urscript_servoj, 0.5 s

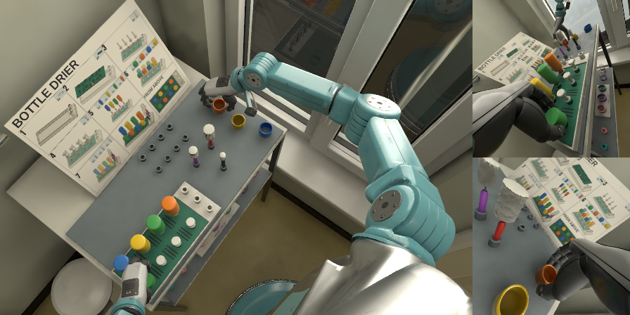R joints 32 52 -29 71 69 -45 -20, 538 -443 25, 0 0 -100, 96 27 0, 42, tips 15 19 125, 21 75 125, 4 76 125. L joints 64 38 -93 113 30 -47 46, 422 44 62, 3 -7 -100, -69 72 -7, 33, tips 15 -21 124, 22 -70 126, 4 -69 126. Torso joints 318. Base. Camera 216 -3 1035, 18 -31 -93, -85 -53 1
servoj([0.5568, 0.9009, -0.5053, 1.2349, 1.1995, -0.7925, -0.3496]) # right
rq_move(145) # right
set_thumb([0.015, 0.019, 0.125]) # right
set_index([0.021, 0.075, 0.125]) # right
set_middle([0.004, 0.076, 0.125]) # right
servoj([1.1247, 0.6657, -1.6150, 1.9767, 0.5222, -0.8161, 0.7960]) # left
rq_move(167) # left
set_thumb([0.015, -0.021, 0.124]) # left
set_index([0.022, -0.070, 0.126]) # left
set_middle([0.004, -0.069, 0.126]) # left
set_torso([0.318])
set_base([0.000, 0.000, 0.0000])

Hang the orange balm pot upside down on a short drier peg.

rq_move(165) # right
set_thumb([0.015, 0.021, 0.124]) # right
set_index([0.021, 0.072, 0.125]) # right
set_middle([0.004, 0.068, 0.125]) # right
servoj([1.1244, 0.6656, -1.6151, 1.9765, 0.5214, -0.8160, 0.7961]) # left
rq_move(126) # left
set_thumb([0.015, -0.013, 0.124]) # left
set_index([0.022, -0.080, 0.126]) # left
set_middle([0.004, -0.080, 0.126]) # left
